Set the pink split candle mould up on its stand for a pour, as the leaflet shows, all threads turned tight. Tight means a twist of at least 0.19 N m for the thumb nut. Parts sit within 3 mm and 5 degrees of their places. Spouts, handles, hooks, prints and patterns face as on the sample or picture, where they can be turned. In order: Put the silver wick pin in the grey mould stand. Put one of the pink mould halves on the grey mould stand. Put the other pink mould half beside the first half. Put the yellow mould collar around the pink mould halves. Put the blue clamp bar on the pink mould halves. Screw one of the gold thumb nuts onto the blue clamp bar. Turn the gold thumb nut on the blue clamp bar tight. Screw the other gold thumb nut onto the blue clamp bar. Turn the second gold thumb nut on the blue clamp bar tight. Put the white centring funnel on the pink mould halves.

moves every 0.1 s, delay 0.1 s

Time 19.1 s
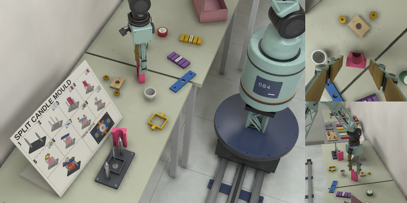C549 R487824592500600500477500597059e564652606

hold
hold
hold
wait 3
R499487499500499500500
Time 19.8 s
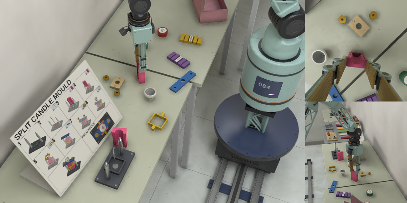C549 R487824592500600500477500597054e564652606

R498474496500497500500
R497467486500491500500
R494471475500485500500
R492476469500482499500
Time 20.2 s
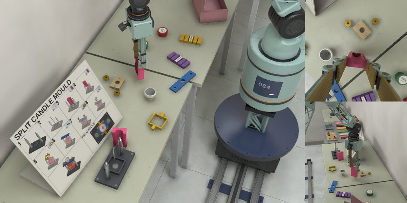C549 R485811585500600500462499592054e571648605

R491483469500482499500
R491489469499481500500
R492491469499481500500
R492492470499481501500
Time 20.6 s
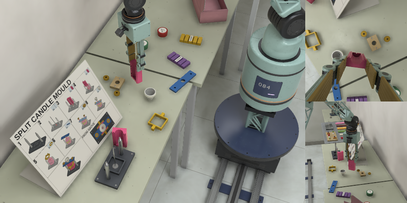C549 R482806573501600501440499580054e570649599

R491493469499481500500
R491493469499481500500
R491495469499481500500
R492495470499482500500
